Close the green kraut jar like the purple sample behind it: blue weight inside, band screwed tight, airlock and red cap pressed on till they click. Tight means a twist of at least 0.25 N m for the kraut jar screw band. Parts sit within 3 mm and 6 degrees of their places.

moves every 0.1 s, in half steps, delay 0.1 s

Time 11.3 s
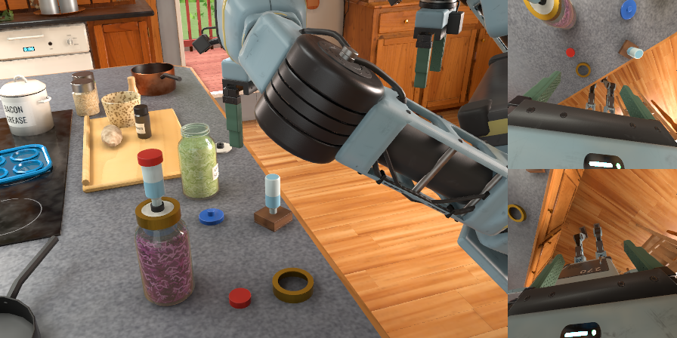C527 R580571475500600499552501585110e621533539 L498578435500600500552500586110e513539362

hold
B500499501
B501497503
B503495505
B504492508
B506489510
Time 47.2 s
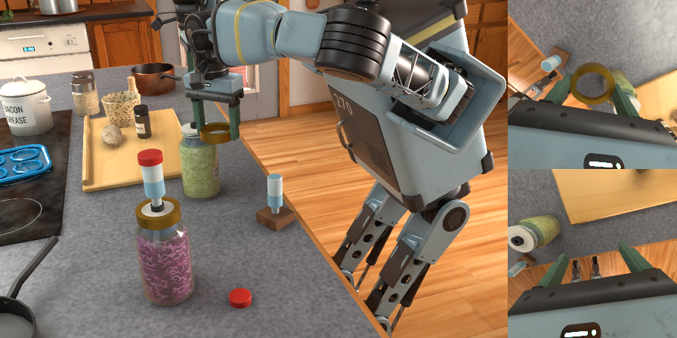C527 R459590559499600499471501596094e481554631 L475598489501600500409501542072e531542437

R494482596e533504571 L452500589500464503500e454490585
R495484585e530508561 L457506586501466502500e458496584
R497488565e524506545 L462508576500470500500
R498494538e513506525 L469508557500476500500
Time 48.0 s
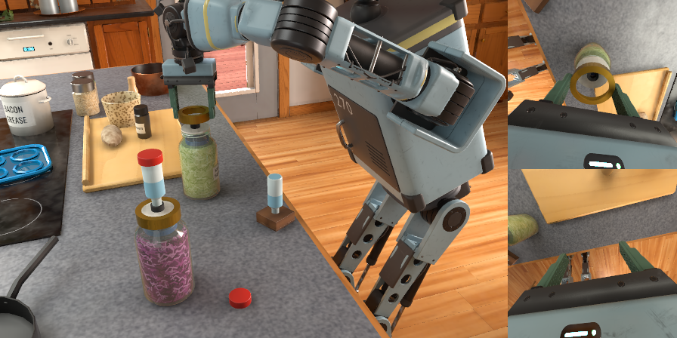C527 R458587578500600500471500596094e488556646 L462599513501600500400501510072e519542462

hold
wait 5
L501504492
L500510484498498501500
L500514487
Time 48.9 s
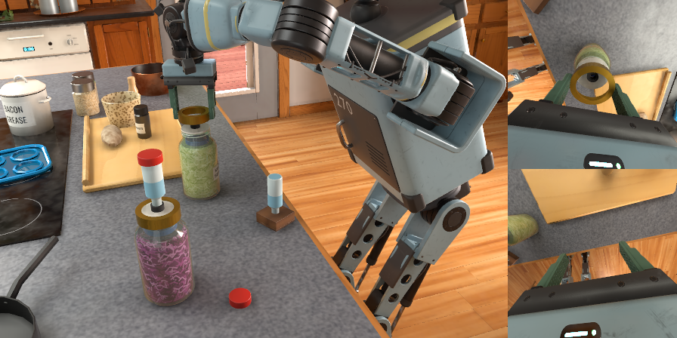C527 R458587579499600500471500596094e488556646 L462600511500600500400500509072e520542460

L502516496500500500500
L503516500
L500518500
L500518500
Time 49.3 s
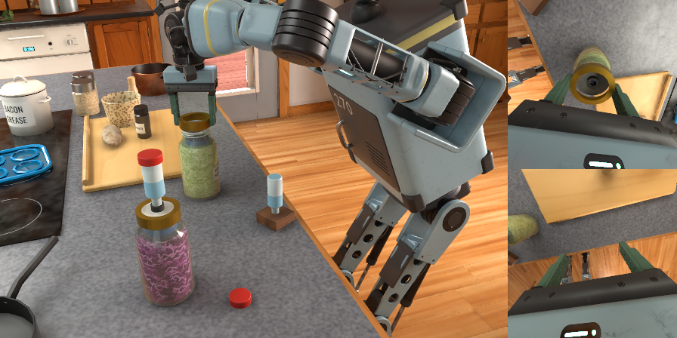C527 R458587578499600500471500596094e488556646 L462603511500600500400500509072e519543459

L500516500
L500508500
hold
hold
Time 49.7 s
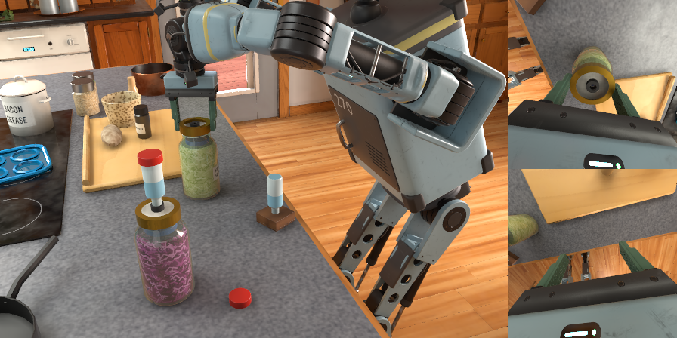C527 R458587579499600500471500596094e488556646 L462606511500600500400500509072e519545459

L500510500500516500500
L500518500500534500500
L499516498500556500500
L499516498500578500500e495518491
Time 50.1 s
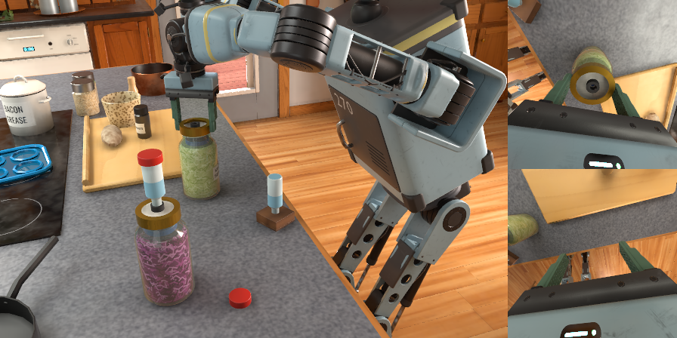C527 R458586579499600500471500596094e488556646 L462606511500600500406500533072e518547458

L499516498500594500500e492520494
L499516498500604500500e491524492
L499514498500610500500e491524492
L497514500500610500500e491524495
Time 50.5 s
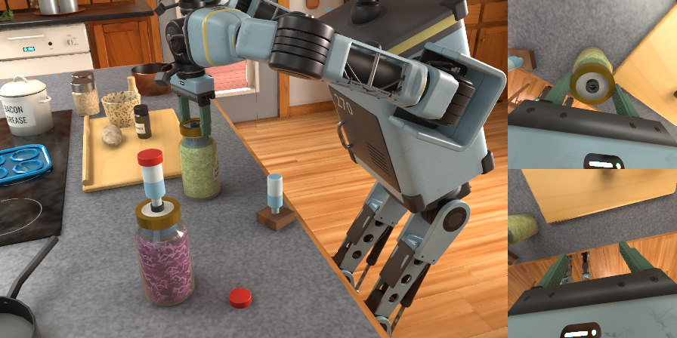C527 R458586579499600500471500596094e488556646 L462606511500600500453500588072e517550456

L497514500500610500500e492524494
R498502501 L498514501500610500500e492524494
L498514501500610500500e493522495
L498514501500610500500
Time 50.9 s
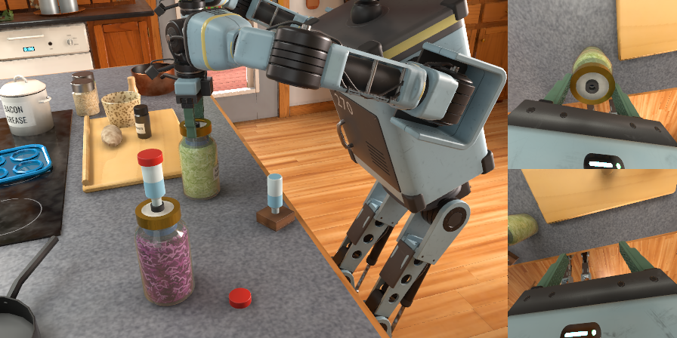C527 R458587579499600500471500596094e488556646 L462607510500600500532500595072e516554455

L498512501500612500500
L498512501500610500500e496518495
L498512501500610500500e494516499
L497512503500610500500e497516497
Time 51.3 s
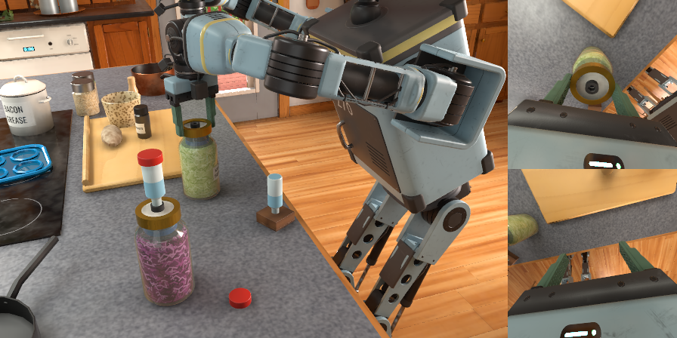C527 R458586579499600500471500596094e488556646 L462607510501600500591500541072e515557454

L500512503500610500500
L500512503500610500500
L500510503500610500500
L500510503500610500500e497516497
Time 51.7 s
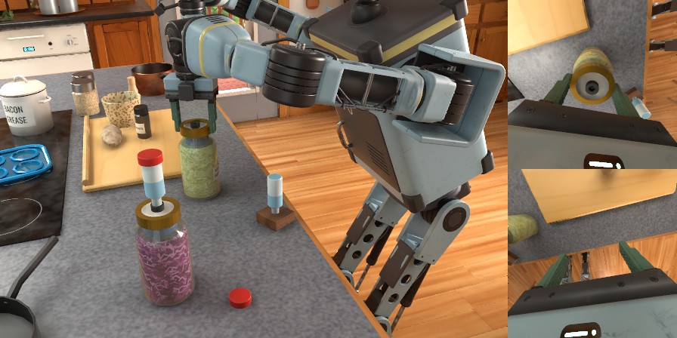C527 R458587579499600500471500596094e488556646 L462607510501600500592499462072e514561454

L500510503500612500500e497510500
L500510503500612500500e497512500
L500510503500610500500e499516496
L500510503500608500500e497514500
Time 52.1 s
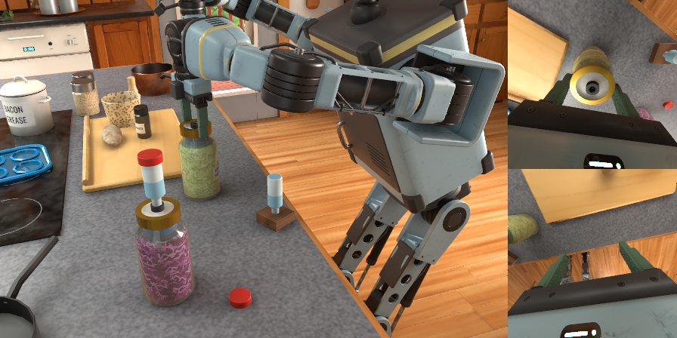C527 R458587579499600500471500596094e488556646 L462607510500600500544499410072e514562454

L501508502500598500500e499514496
L501508502500582500511e497510500
L501508502500550500500
hold
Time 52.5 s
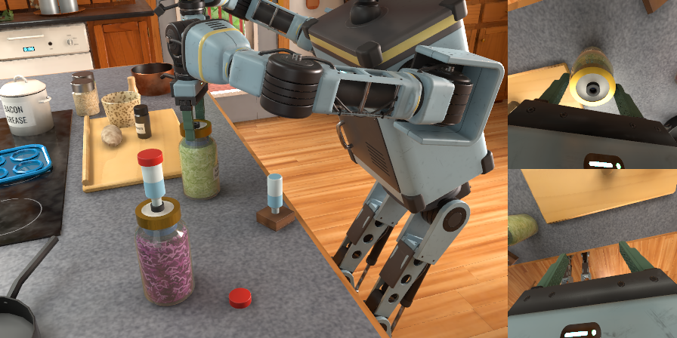C527 R458586579499600500471500596094e488556646 L462608511500600499478499403083e513565454

hold
L500500500500498500500
L500496500500484500500
L500492500500466500500
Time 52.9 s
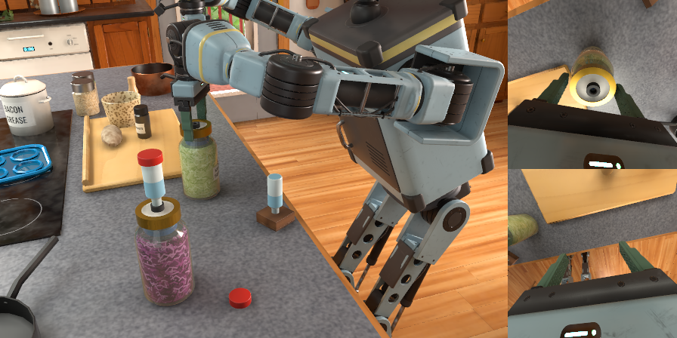C527 R458587579499600500471500596094e488556646 L462608510500600499478499402083e513565454

L500494500500444500500
L500498500500424500500e503488500
L500500500500408500500
L500500500500400500500
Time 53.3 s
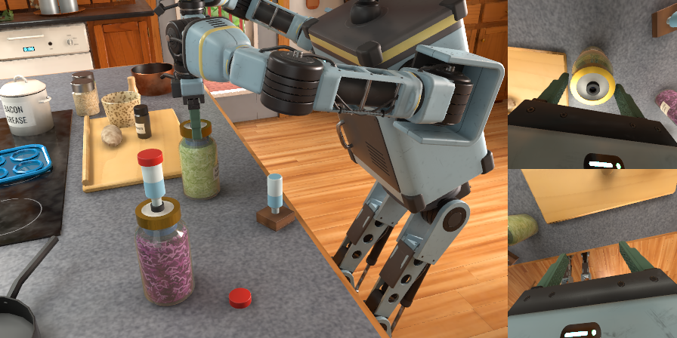C527 R458587579500600500471500596094e488556646 L462607511500600499534499406083e513563454

L500500500500398500500e503490500
L500500500500396500500
L500500500501396502500e503486500
L500502500500398500500
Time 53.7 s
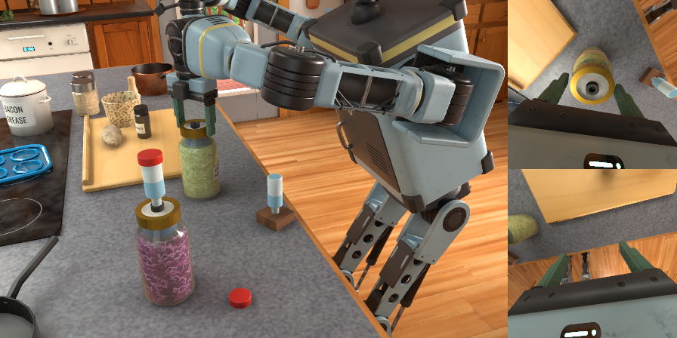C527 R458587579499600500471500596094e488556646 L462607511500600500590500457083e514561454

L499500498500398500500
L500500500500396500500e506484501
L500500500500396500500
L500500500500396500500
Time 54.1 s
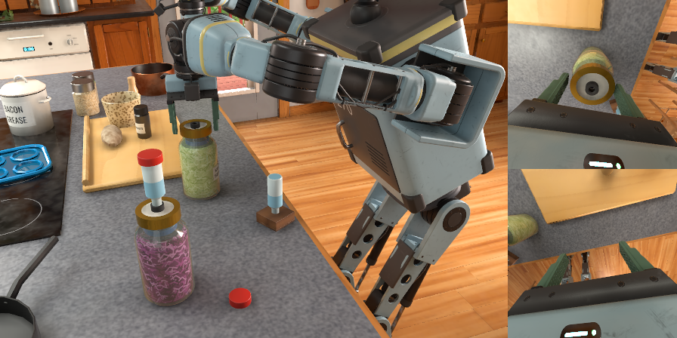C527 R458586579499600500471500596094e488556646 L462607510500600499594500533083e515558455

L500502500502398499500e504486502
L500500500501396502500
L500498500500396500500
L500500500500396500500e503488503
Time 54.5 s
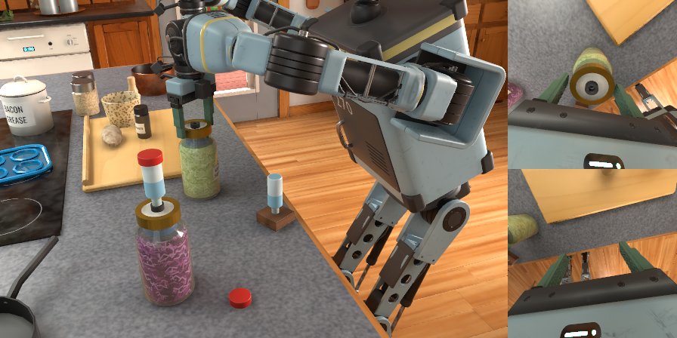C527 R458587579499600500471500596094e488556646 L462607511500600500544500590083e515555455

L500500500500398500500
Re500500500 L500500500500398500500e507482505
L500502500500396500500
L500500500501396502500e505480506
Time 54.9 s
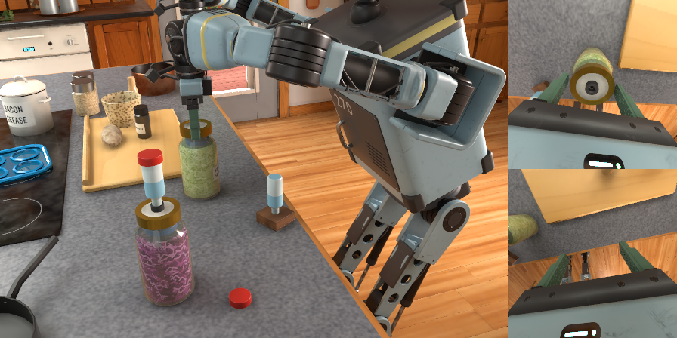C527 R458587579500600500471500596094e488556646 L462607510500600499468501595083e516552456

L500498500501396502500
L500498500500396500500e508480506
L500502500502396499500
L500500500500400500500e509478508
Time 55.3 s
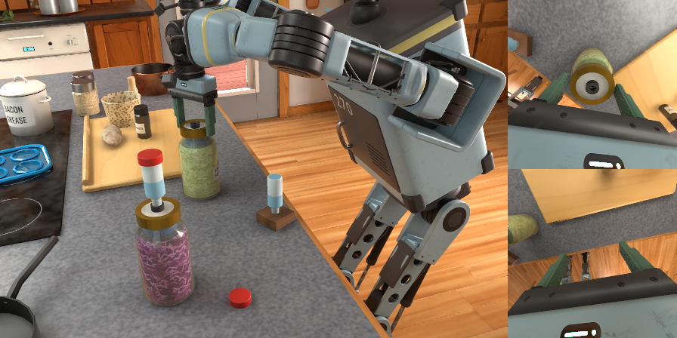C527 R458587579499600500471500596094e488556646 L462607511500600500410500545083e518548458

L500500500500408500500
L500498500500420500500
L500500500500452500500
hold
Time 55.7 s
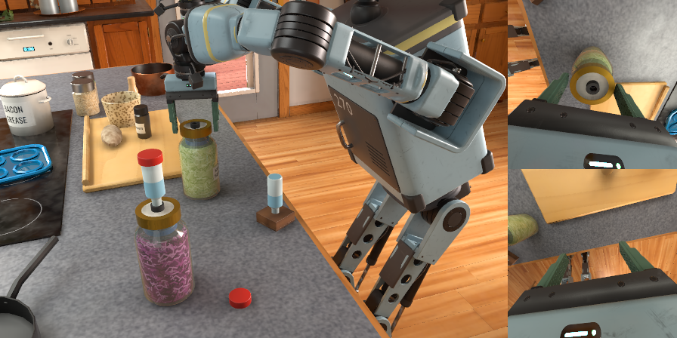C527 R458587579499600500471500596094e488556646 L462607511500600500400500490083e519544459

hold
L500502500500500500460
L500502500500500500460
L500500500500502500460
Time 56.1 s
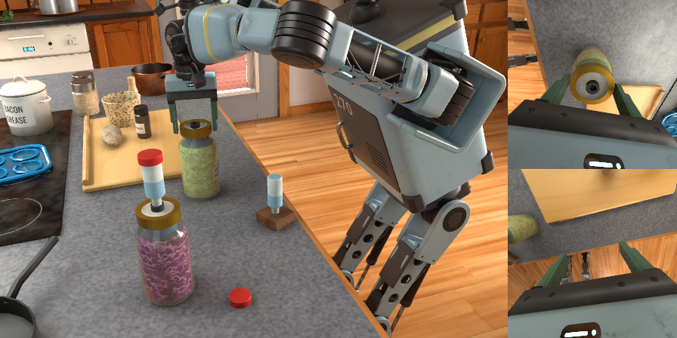C527 R458587579499600500471500596094e488556646 L462607511500600500401500489073e519544459

L500500500500502500490
L500500500500500500490
L500500500500500500490
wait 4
L500504500500516500500
L500510500500534500500
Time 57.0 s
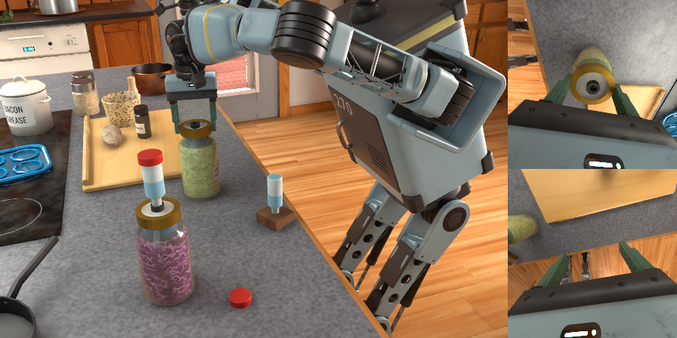C527 R458587579499600500471500596094e488556646 L462607511500600500400500491072e519545459

L500510500500556500500e496510495
L500510500500576500500e495514494
L500510500500592500500e494520490
L500510500500602500500e492522491
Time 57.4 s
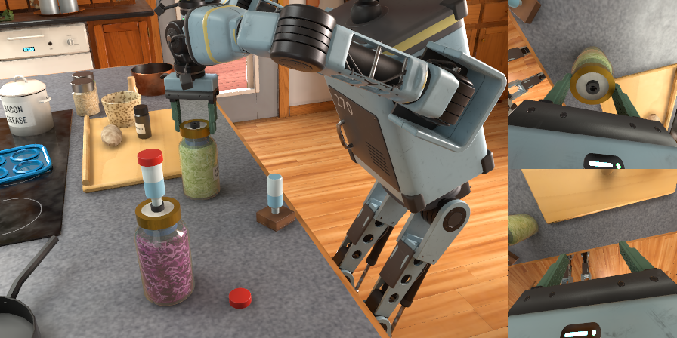C527 R458587579499600500471500596094e488556646 L462607511500600500407500537072e518548458

L500510500500606500500e494522490
L500508500500608500500e492524491
L498508501500608500500e492522494
L498508501500606500500e492524494
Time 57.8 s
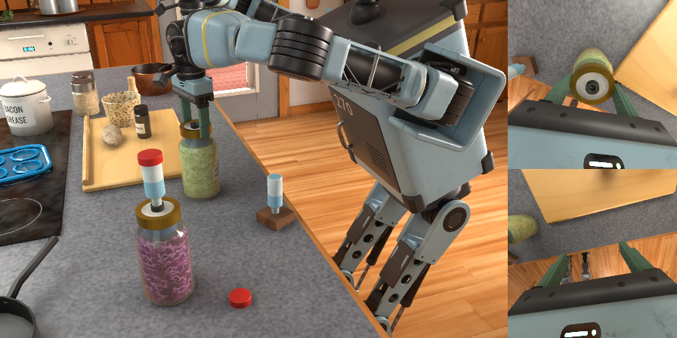C527 R458587579499600500471500596094e488556646 L462607510500600500461500592072e517552456

L498508501500606500500e493520495
L498508501500606500500e495516497
L498508501500606500500
L498506501500606500500
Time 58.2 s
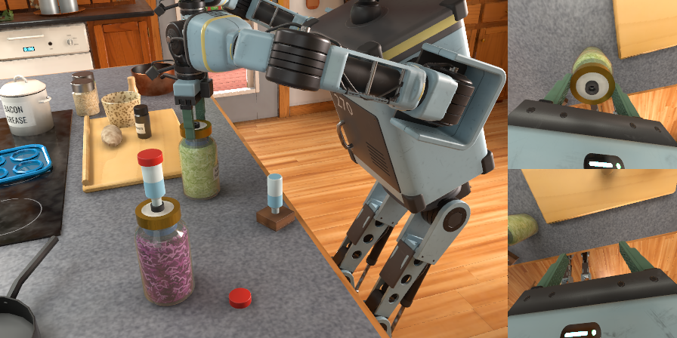C527 R458587579499600500471500596094e488556646 L462608510500600500538500593072e516555455

L498506501500606500500
L498506501500608500500e496514498
L498506501500606500500
L498506501500606500500
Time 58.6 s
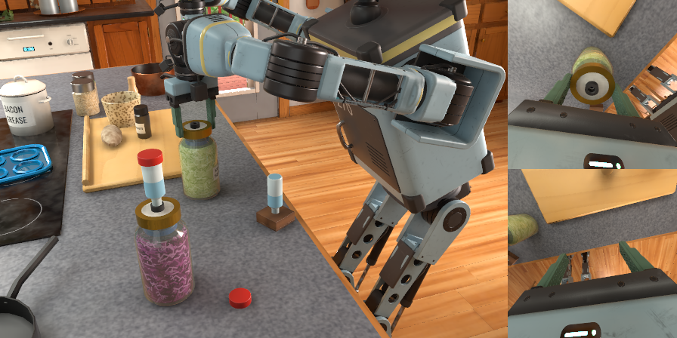C527 R458586579499600500471500596094e488556646 L462608510500600500592500538072e515559454

L500506503500608500500e496512501
L500506503498608501500
L500504503500606500500
L500504503500604500500e497512500
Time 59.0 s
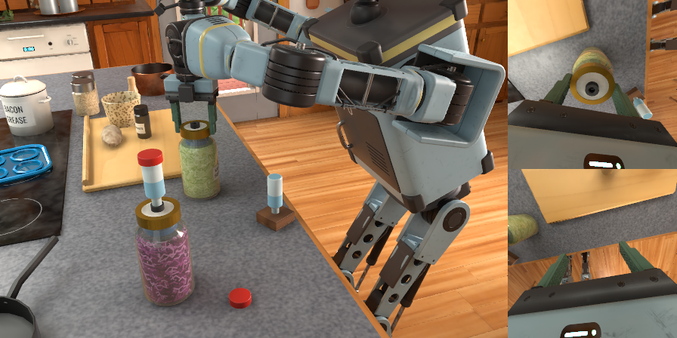C527 R458587579499600500471500596094e488556646 L462608510500600500592500461072e514562454

L500504503500592500500
L500504503500574500500
L500510503500556500500
L501514502500544500500
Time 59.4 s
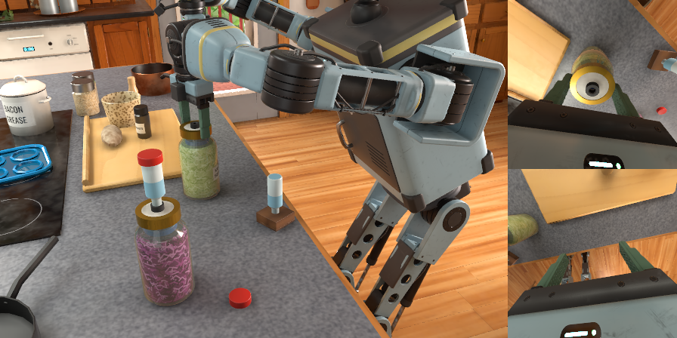C527 R458587579499600500471500596094e488555646 L462608510500600500552500415072e513563454

L501520502500540500500
L501524502500538500500e499510496
L501524502500532500500e499508496
L501524502500526497500
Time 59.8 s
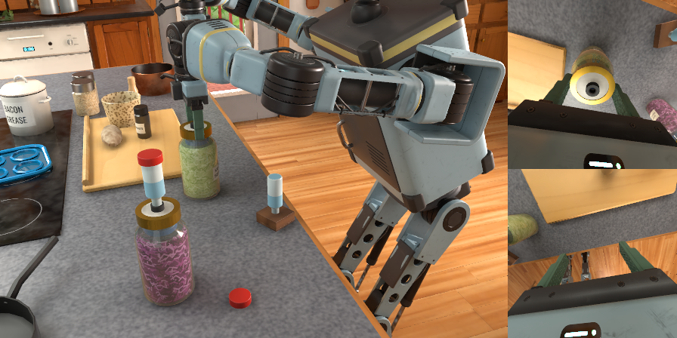C527 R458587579499600500471500596094e488556646 L462608510499600500526500403072e513564454

L501524502500526497500
L501526502500526497500
L501526502500524497500
L501526502499524498500
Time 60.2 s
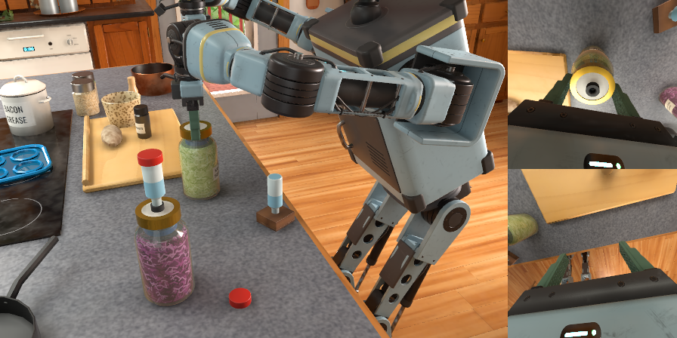C527 R458587579499600500471500596094e488556646 L462608510499600500508500400072e513565454

L501526502499526498500
L501526502500526497500
L501526502500526497500
R497502500 L497500500500492500500
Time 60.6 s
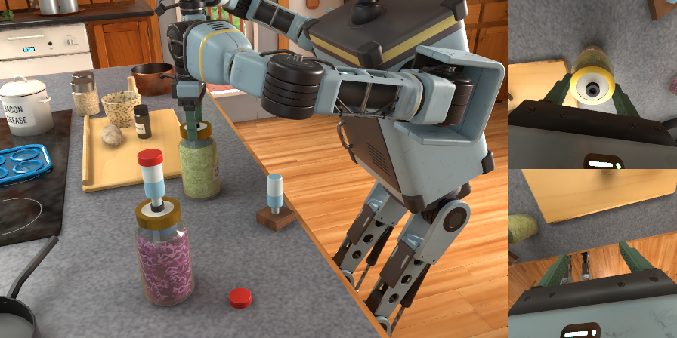C527 R458587579499600500471500596094e488556646 L462608511499600500491500400073e513566454

hold
hold
hold
hold
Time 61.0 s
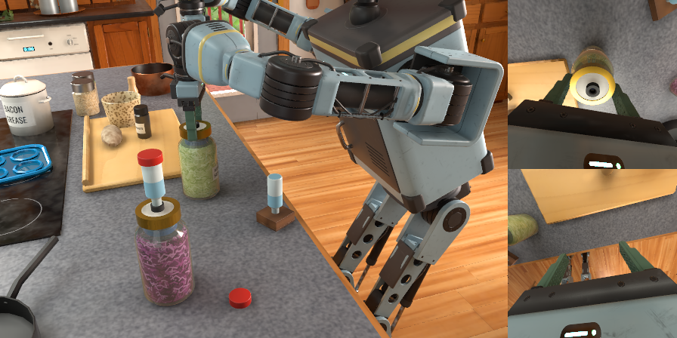C527 R458587579499600500471500596094e488556646 L462608511499600500496500400072e513565454

L499500498500500500516
hold
hold
hold
